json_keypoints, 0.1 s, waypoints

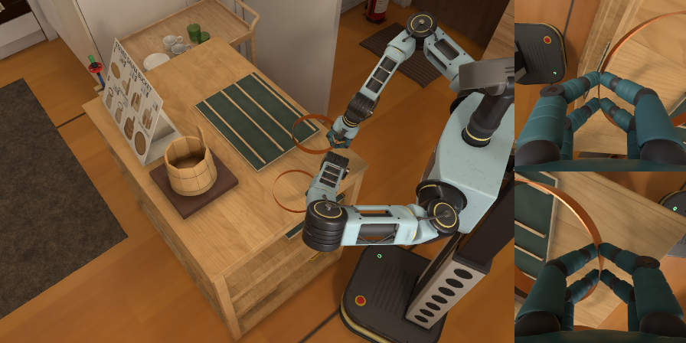R 435 -112 102, 26 0 -97, -97 0 -26, 0, tips 18 -5 131, 19 6 131, -19 5 130, -19 -5 130. L 392 138 99, 15 0 -99, 99 1 15, 0, tips 18 5 130, 19 -6 130, -19 -6 130, -19 6 130. Base. Camera 162 844 1328, 31 -48 -82, -87 -49 -5
{"right": {"points": [403.8, -112.4, 218.3, 444.4, -112.3, 104.9, 425.1, -112.4, 99.8], "thumb": [18.4, -5.4, 130.6], "index": [18.6, 5.7, 130.7], "middle": [-18.6, 5.4, 129.6], "ring": [-18.6, -5.5, 130.3]}, "left": {"points": [373.8, 137.9, 217.8, 402.0, 137.8, 100.7, 382.3, 137.6, 97.7], "thumb": [18.5, 4.9, 129.9], "index": [18.6, -6.0, 130.3], "middle": [-18.6, -5.6, 130.2], "ring": [-18.6, 5.9, 130.1]}, "base": [0.0, 0.0, 0.000]}

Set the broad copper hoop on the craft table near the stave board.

{"right": {"points": [403.9, -113.5, 218.4, 444.9, -113.3, 105.1, 425.6, -113.3, 99.9], "thumb": [19.4, 18.7, 115.5], "index": [17.6, -30.1, 102.8], "middle": [-19.6, -27.5, 103.7], "ring": [-19.6, 30.5, 101.4]}, "left": {"points": [374.2, 138.0, 217.6, 402.8, 137.6, 100.7, 383.1, 137.6, 97.5], "thumb": [19.4, -20.0, 113.8], "index": [17.6, 28.1, 104.3], "middle": [-19.6, 29.3, 103.3], "ring": [-19.6, -27.1, 105.1]}, "base": [9.1, 122.2, -0.125]}
